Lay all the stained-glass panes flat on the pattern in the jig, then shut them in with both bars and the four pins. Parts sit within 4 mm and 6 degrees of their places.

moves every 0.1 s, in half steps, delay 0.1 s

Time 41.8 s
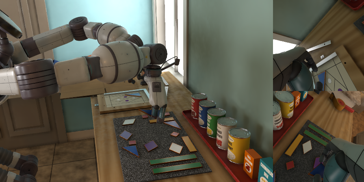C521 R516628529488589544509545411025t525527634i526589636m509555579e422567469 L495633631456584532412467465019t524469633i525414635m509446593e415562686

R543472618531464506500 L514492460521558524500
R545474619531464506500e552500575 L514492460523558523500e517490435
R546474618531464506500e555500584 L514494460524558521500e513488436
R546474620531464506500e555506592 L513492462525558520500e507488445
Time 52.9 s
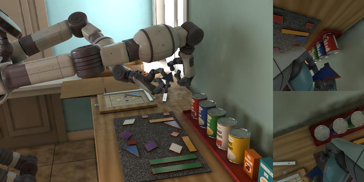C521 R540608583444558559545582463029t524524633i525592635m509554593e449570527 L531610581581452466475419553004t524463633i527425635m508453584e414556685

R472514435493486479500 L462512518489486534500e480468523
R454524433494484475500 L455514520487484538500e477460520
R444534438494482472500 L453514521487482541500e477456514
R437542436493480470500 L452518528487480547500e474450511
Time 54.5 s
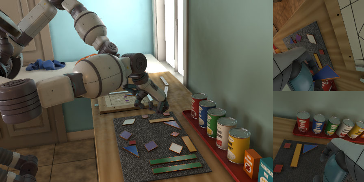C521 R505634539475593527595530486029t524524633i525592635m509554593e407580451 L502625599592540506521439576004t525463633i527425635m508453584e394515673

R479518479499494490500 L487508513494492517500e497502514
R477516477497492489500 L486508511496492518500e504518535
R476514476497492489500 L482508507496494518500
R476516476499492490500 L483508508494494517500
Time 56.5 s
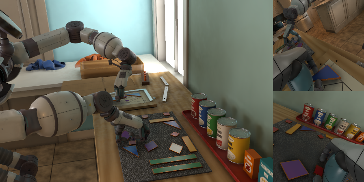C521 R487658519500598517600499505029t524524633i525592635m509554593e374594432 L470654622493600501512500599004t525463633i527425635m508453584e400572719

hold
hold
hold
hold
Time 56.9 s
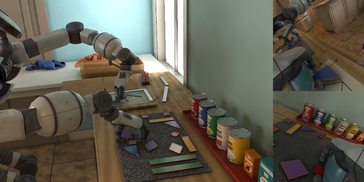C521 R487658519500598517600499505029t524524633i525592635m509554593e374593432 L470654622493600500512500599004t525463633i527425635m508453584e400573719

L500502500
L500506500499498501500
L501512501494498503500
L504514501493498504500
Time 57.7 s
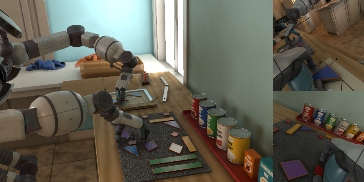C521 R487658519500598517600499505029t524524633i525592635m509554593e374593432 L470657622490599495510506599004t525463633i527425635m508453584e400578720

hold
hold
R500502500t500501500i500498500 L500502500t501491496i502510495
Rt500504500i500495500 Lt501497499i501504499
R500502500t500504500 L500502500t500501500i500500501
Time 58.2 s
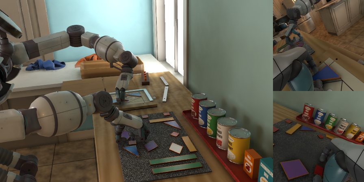C521 R487658519500598517600499505027t524525633i525590635m509554593e374593432 L470657622490599495510506599005t525464633i527424635m508453584e400578720

R500502500t500505500i500495500 Li500499500
R500506500t500504500i500495500 Lt500501500
R501510501 L500500500t500501500i500500499
R501508501t500502500i500495500 L500494500t500504500i500498499
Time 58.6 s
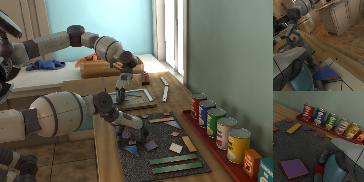C521 R487660520500598518600499505019t524530633i525584635m509554593e374593432 L470657622490599495510506599007t525465633i526422636m508453584e400578720

Rt500502500i501495500 L499482501t500508500i499492499m500498503
R500500500t500502500e499500499 L491460511500496500500t500508501i499490499m500497505e483472514
Rt500503500i501495500 L479440527500490500500t500503500i499494500m501497505e467456532
Rt500504500i500496501 L459424552500478500500t500498500m501496505e432442562
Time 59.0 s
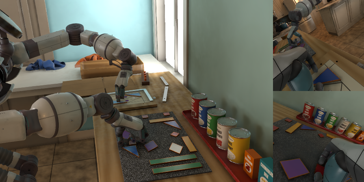C521 R488660520500598518600499505014t524533633i526579635m509554593e374593432 L468649625490599495507505600021t525473633i525414635m508450588e397572723

Rt500504500i500496501 L437416576500468503500m500496504e402436583
Rt500501499i500499499 L426412593500464503500t500497500m500497503e378438593
Rt500503498i500497498m500500498 L420416599500462503500m500498502
Rt500505498i501494497m500500496 L419432597500460503500e360488591
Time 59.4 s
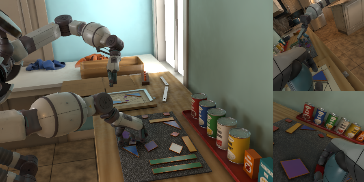C521 R487660520500598518600499505012t524534633i526578635m509554593e374593433 L454632643491599493481505598019t525470633i525414635m509446592e372560742

L420448596501460504500e360526588
R500494500t500506498i501493497m500500496 L420464599501460504500e358540579
R500484503i501492497m500500496 L422472600500460506500e355544567
R501464513t500507497m500500496 L422472597499462504500e354554557
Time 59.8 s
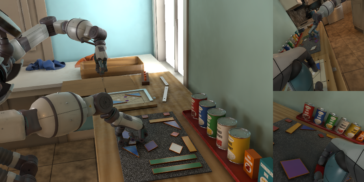C521 R487658520500598518600499505011t524534634i526578636m509554587e374593432 L437623663492599490453505588019t525469633i525414635m509446593e341567759

R503452528 L420474596500462503500e357554543
R505454562t501508496i502491496m500500497 L419474597501460504500e357556532
R508466593500498500500 L420476599501460504500
R511482616500496500500t501509496i502490495e588474540 L422478600500460503500
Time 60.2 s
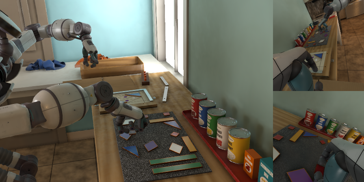C521 R488650532501598518600498506011t524535634i527578636m509554583e382591436 L420617684493599488429504570019t525469633i525414635m509446593e310579766

R514494625t501510496i502489495m500501498e595472550 L423476599499462504500
R511500627499498499500e599478560 L422474597499462504500
R509504626499496499500e596482563 L420474599500460503500
R511500627t501512495i502488494m500500498 L422474597500460503500
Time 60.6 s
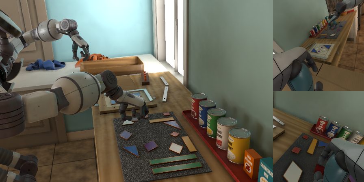C521 R491649558501599517600498508012t524534634i527577636m509555582e403586448 L403612705496599484412504547019t525469633i525414635m509446593e282591765

R509500626501498499500 L422474597501462504500
R511498627501498499500e589480581 L426474590501464504500e405520470
R511500624500496497500e584480588 L436480578500468503500e418512469
R511498624e579484591 L453486558500478503500
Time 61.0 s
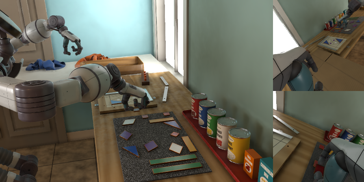C521 R493648585501598517599497510011t524535634i527577636m509555580e422582466 L388607723499599483403502522019t525469633i525414635m509446593e261598759

R511502624500498497500i501487494m500501499e576492599 L474492534500488503500
R512500626501498499500e569490601 L494496511
R512504626501496499500e563496604
R511500627e559500611
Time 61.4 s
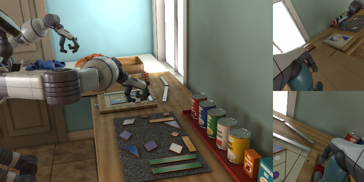C521 R495649611502598518599496512012t524534634i526577636m509556579e437580487 L384606727498599483401501517019t525469633i525414635m509446593e258599757

R509498626500498497500e552498609
R509496626501498496500e545494613
R511500624500496497500e538498612
R511500624500496497500e532502615
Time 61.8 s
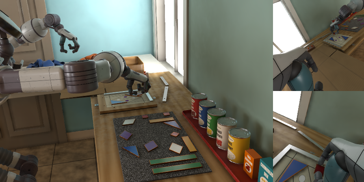C521 R498648638502598517599495514012t524534634i526577636m509556579e447580512 L384606727498599483401501517019t525469633i525414635m509446593e258599757

R509502617e525506608
R507510595501498499500e517510585
R505514565e510510561
R504518533
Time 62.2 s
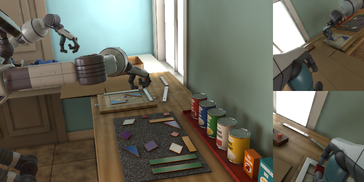C521 R499650659502598517599495516012t524534634i526577636m509556579e451581531 L384606727498599483401501517019t525469633i525414635m509446593e258599757

R501518510
hold
R501504499501500499500
hold
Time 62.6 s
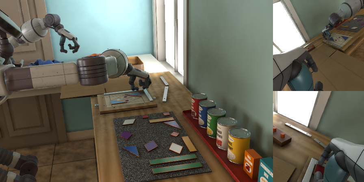C521 R500653660503598518599494516012t524534634i526577636m509556579e451583533 L384606727498599483401501517019t525469633i525414635m509446593e258599757

hold
R499500499
Re499482501
R500500500e497458511
Re496450513
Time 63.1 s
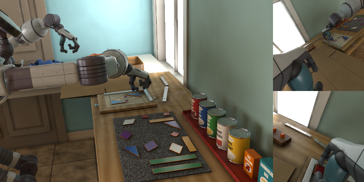C521 R499653660503598518599494516012t524534634i526577636m509556579e451579534 L385606727498599483401501517019t525469633i525414635m509446593e258600757

Re496462510
hold
hold
hold
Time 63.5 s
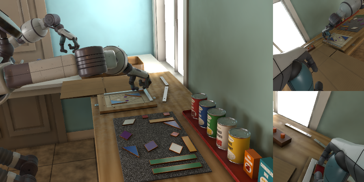C521 R499653660503598518599494516012t524534634i526577636m509556579e451574535 L384606727498599483401501517019t525469633i525414635m509446593e258600757

hold
hold
R499504501499500499500
R499508501496500499500
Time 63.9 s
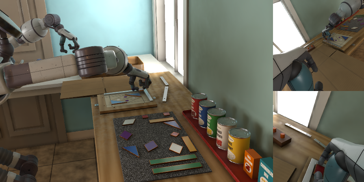C521 R500653660504598518599494516012t524534634i526577636m509556579e451574535 L384606727498599483401501517019t525469633i525414635m509446593e258600757

R500510503
R503508503497500500500
R503506503497502500500
R504502504
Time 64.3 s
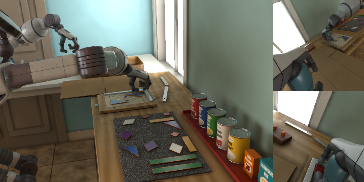C521 R500655660504599515599494516012t524534634i526577636m509556579e451575537 L384606727498599483401501517019t525469633i525414635m509446593e258600757

hold
hold
hold
Rt500506498i501493497
Rt501500500i500499500
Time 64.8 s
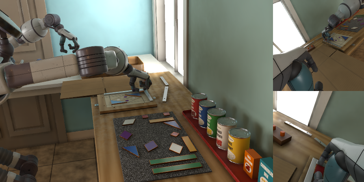C521 R500655661504599515599494515012t524534634i526577636m509556579e451575538 L384606727498599483401501517019t525469633i525414635m509446593e258600757

R500502500t500499500i500501500
Rt500499500
Rt500498500i500502500
R500498500t500498500i500503500m500500501
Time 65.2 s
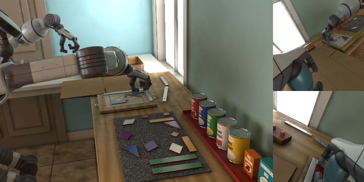C521 R500655661504599515599494515014t524533634i526578636m509556579e451575538 L384606727498599483401501517019t525469633i525414635m509446593e258600757

R500492500t500495500i499506500m500499502
R501482496t500496499i499507499m500499506
R503462483500504500500t500498499m500498509e494472483
R506448463500510500500t500501499m500499509e490460470
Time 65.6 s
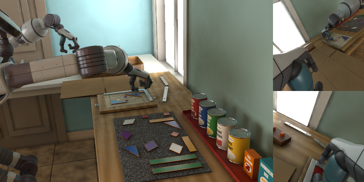C521 R500651660504599515599494514021t524529634i525585635m509555585e450572536 L385606727498599483401501517019t525469633i525414635m509446593e258600757

R512452427500518500500m500500507e489470446
R515468395501526501500m500500504e486480424
R519486374500532503500t500501500m500500503e483488415
R520492370500534503500e481490415
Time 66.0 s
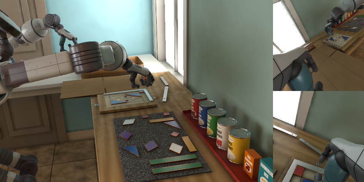C521 R503643640507599515600494497020t524530633i525586635m509554592e447567522 L384606727498599483401501517019t525469633i525414635m509446593e258600757

R519502369499534501500e479500416
R519500369499534501500e476498419
R518504367499534501500e473502419
R520500367500536500500e471500422
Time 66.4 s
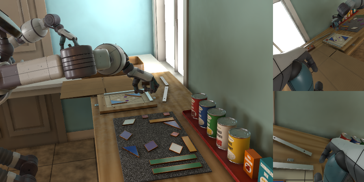C521 R507643612509599514596495472019t524530633i525586635m509554593e442567504 L384606727498599483401501517019t525469633i525414635m509446593e258599757

R520504367500536503500e471506428
R522500369500534503500e466502426
R519502369499534501500e466504432
R519500369499534501500e465508433
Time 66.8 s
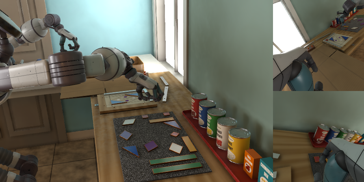C521 R512643584512599512586496449019t524531633i525586635m509554593e435568488 L384606727498599483401501517019t525469633i525414635m509446593e258599757

R519502369500534500500e465510439
R522500369500536500500e465512442
R519502369499536501500e463512443
R520500370499534501500e465508450
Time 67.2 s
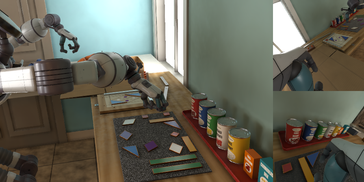C521 R516643556514598510570497429019t524531633i525586635m509554593e427571475 L384606727498599483401501517019t525469633i525414635m509446593e258599757

R520502370500534500500e466510455
R520500370500534500500e466510457
R519500369500534500500e466514457
R519500369500534500500e469512463
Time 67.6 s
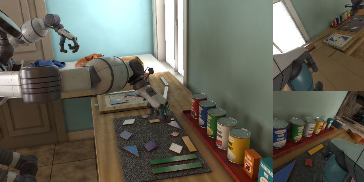C521 R520644528516598507551498414019t524531633i525586635m509554593e420574465 L384606727498598483401501517019t525469633i525414635m509446593e258600757

R520500370500534500500e473508470
R519508371500534500500e477514474
R520520373499534499500e482516479
R517538378499532499500e487518484
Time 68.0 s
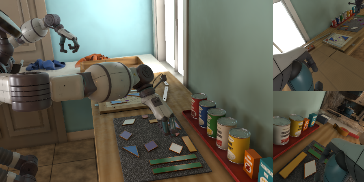C521 R524645501517598504528499404019t524531633i525586635m509554593e414576459 L384606727498599483401501517019t525469633i525414635m509446593e258599757

R515554401500526500500
R510558431500518500500
R506548466499510499500
R503528489
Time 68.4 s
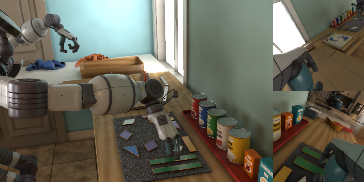C521 R526656485518598502514500401019t524531633i525586635m509554593e413581457 L385606727498599483401501517019t525469633i525414635m509446593e258599757

R500510500
hold
hold
hold
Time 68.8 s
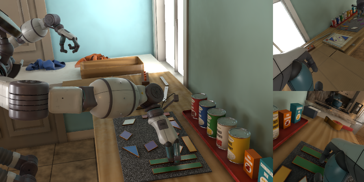C521 R526658485518598502514499401019t524531633i525586635m509554593e414581457 L384606727498599483401501517019t525469633i525414635m509446593e258599757

hold
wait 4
R501508501t500503500i501496500
R501512501499502501500t500505500i501495500
R500512500
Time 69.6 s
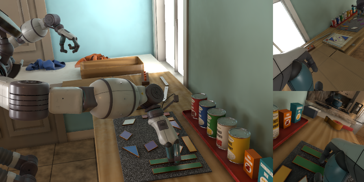C521 R526659485518598501513499401016t524533633i526583635m509554593e414582458 L384606727498599483401501517019t525469633i525414635m509446593e258599757

Ri500495500
Ri500495500
Rt500501500i501495500
Rt500499499i500498499
